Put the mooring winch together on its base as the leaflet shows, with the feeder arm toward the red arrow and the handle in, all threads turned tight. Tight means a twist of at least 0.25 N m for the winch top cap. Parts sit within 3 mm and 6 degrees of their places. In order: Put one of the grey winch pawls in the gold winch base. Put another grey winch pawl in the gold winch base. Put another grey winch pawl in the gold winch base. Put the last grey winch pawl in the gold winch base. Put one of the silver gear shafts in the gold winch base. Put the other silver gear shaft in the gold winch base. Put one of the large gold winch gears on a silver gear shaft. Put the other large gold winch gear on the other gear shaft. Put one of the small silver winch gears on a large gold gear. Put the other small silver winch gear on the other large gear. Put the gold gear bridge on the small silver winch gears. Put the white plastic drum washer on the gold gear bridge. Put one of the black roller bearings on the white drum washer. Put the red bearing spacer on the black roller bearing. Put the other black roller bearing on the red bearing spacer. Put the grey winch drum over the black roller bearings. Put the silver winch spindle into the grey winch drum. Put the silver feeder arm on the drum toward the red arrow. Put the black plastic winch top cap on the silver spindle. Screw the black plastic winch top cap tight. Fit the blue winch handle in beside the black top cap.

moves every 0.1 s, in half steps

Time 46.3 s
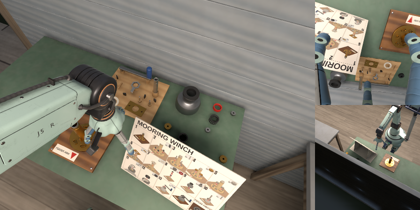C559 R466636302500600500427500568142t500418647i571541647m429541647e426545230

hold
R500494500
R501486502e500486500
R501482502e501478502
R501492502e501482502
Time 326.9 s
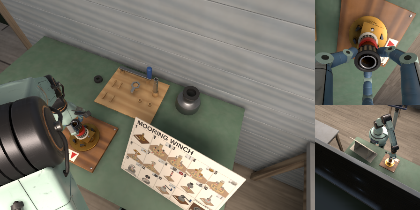C559 R416676326501600500443501418042t500471646i526515646m476514646e451558268

R500542500
R500526502
R500508500
hold
hold
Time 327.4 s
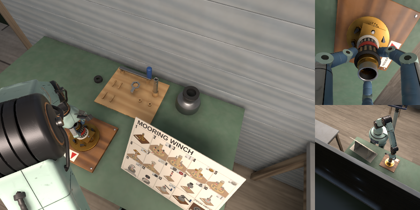C559 R416682326501600500443501418042t500471646i526515646m476514646e450560271

Rt500508498i491494497m509494497
Rt500503499i497498499m503498499
Rt500499500i501501500m499501500
Rt500497500i503502500m497502500
Rt500495500i504502500m496502500
Rt500493500i505503500m494503500
Rt500496500i504502500
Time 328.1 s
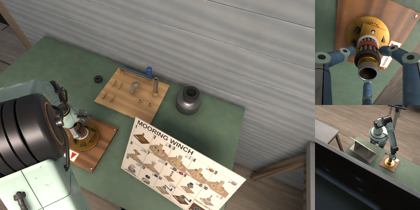C559 R416682326501600500443501418055t500464646i531518646m470517646e450560271

hold
R500498500
R500478500
R500456500
R500438500
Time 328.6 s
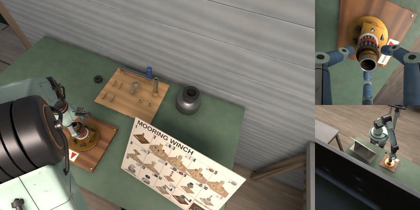C559 R416675326500600501443501418058t500463646i532519646m468518646e451558269

R500430500
R500438500
R500456500
R500476500
hold
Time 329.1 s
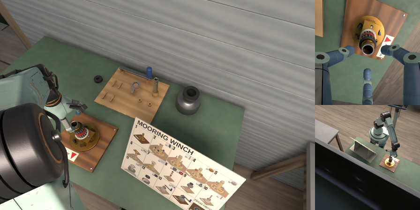C559 R416663326500600501443501418058t500463646i532519646m468518646e454553263

hold
hold
R527502512500502498500t500487500i511506500m489507500
R557504526500506500500t500477500i520511500m480512500
R580506535500510500500
R592506540500512500500i512507500
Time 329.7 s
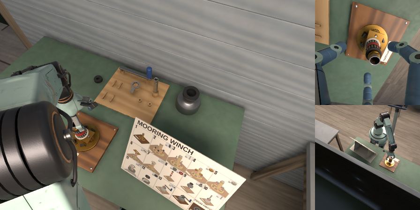C559 R427664330501600500439501421094t500444646i547527647m453527647e458553264

R596506543502512500500t500496500
R598506543502510500500
R596506541500510498500
R598506543501512498500
R596506543502512500500
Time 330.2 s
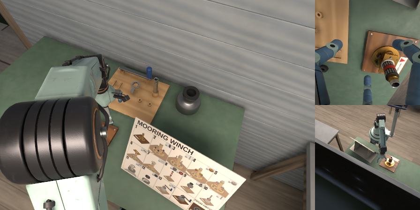C559 R454665342501600500431501428104t500440646i552530647m448530646e468555269

R596504543502512500500
R598506543501512498500
R598506543501512498500
R596506543502512500500
R596506541500510500500
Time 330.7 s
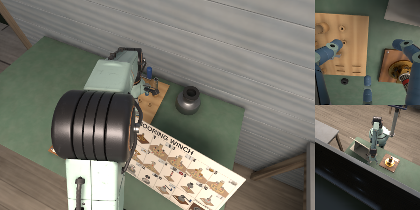C559 R481667354500600501423501436104t500440646i552530647m448530646e479561277

R596506541500510498500
R596506543501512498500
R598506543502512500500
R598506543502512500500
R598506543502512500500
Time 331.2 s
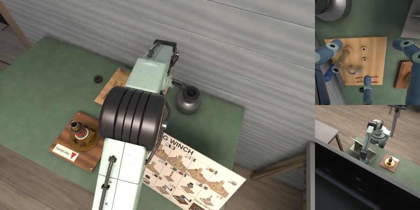C559 R508668365500600501417501445104t500440646i552530647m448530646e490572286

R598506543501512498500
R596506541501512498500
R594506542502510500500
R592508540502510500500
R585510539502510500500
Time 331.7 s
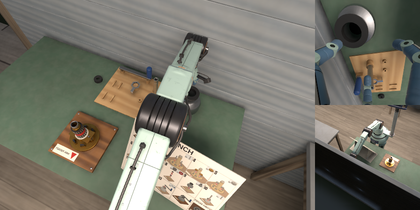C559 R535670376501600502411501454104t500440646i552530647m448530646e504593295

R562524528502508500500
R534538515
R514528507
R503512503
hold
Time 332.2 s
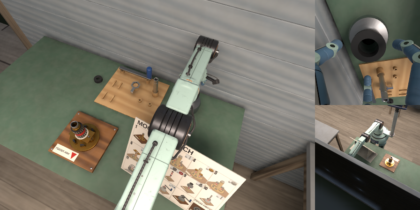C559 R544676380501600502410502457104t500440646i552530647m448530646e509611299

hold
R502522500500502500500
R505542497
R503550497
R502544500
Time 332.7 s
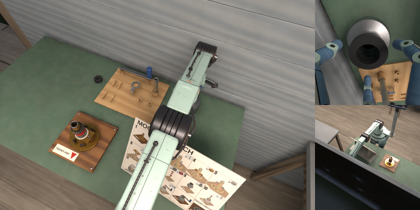C559 R545683380501600502409502458104t500440646i552530647m448530646e510612299

R500542500
R500536500500500498500
R500522500
hold
hold
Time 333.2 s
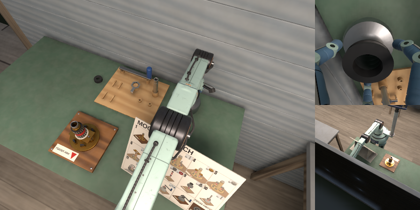C559 R545691380501600502409502458104t500440646i552530647m448530646e510615300

hold
Rt500508500i496498500m505497500
hold
hold
Rt500501500i496498500m505497500
Ri496498500m505497500
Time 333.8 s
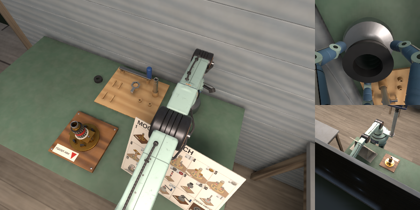C559 R545691380501600502409502458091t500447646i547527647m454527646e510615300

Rt500495500i496498500
Ri496498500m504497500
Ri496498500m504497500
Ri496497500m504497500
Ri496497500m504498500
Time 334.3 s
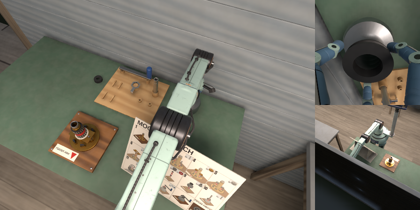C559 R545691380501600502409502458085t500443646i542524647m460523646e510615300

Ri496497500m504498500
Ri496498500m504498500
Ri495498500m504498500
Ri495498500m504498500
Ri495497500m504498500
Rt500504500i497498499m502499500
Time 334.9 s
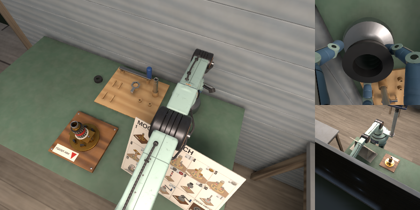C559 R545691380501600502409502458077t500443646i536521647m465520647e510615300

Rt500512500i489493497m511494497
Rt500520498i479488493m520488493
Rt500523497i472484489m527484489
Ri476487491
R500488500m521489492
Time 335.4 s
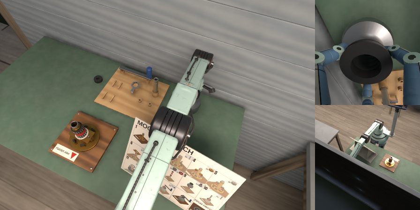C559 R545691380502600502409502458060t500453646i530518645m471516645e510615300

R500474498t500517497i479487492
R500464498
R500464498
R500468500
hold
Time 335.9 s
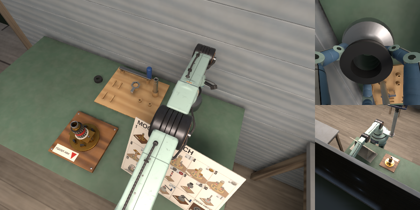C559 R545684380501600502409502458060t500453646i530518645m472516645e510612299

hold
hold
Ri479486492
R495492497
R474482488500504500500
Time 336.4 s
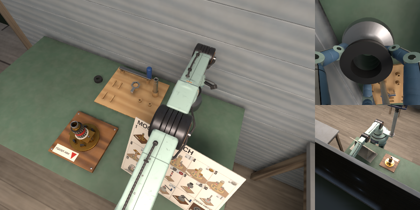C559 R544684380501600502409502458060t500453646i531517645m472516645e509612299

R448470479500508500500
R427460468500510500500
R415456461500512500500
R408452458500512500500i479485491m519488492
R408454460498512500500
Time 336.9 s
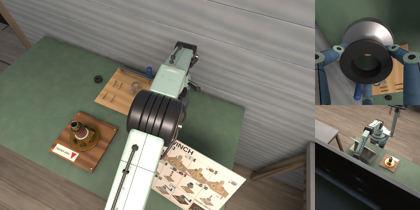C559 R522674371502600502405503468060t500453646i531517645m472516645e498584292

R408454460498512500500
R408452460498514500500
R411452461498514500500
R409454462498512500500
R409454462498512500500
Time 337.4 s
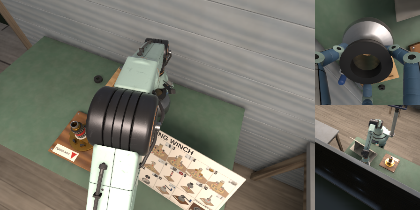C559 R497663360503600501402503480060t500453646i531517645m472516645e486566281

R406452460498512500500
R408454460500512500500
R411454461500512500500
R409454462498512500500
R409456462498512500500
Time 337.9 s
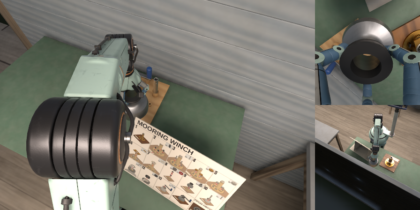C559 R472652349504600501400504492060t500453646i531517645m472516645e475555269

R409458462498512500500
R408460460498512500500
R406462460500510502500i480484491m519488492
R404466459500510500500
R404472459498510500500
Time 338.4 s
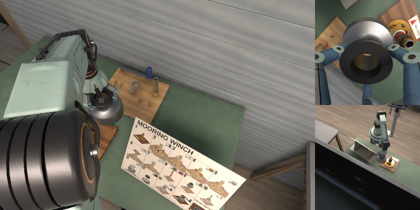C559 R446643338505600501400505502060t500453646i531517645m472516645e467550260

R402476459498508500500
R404484459498506500500
R404492459500506502500
R406500460500506502500
R416508464498504500500
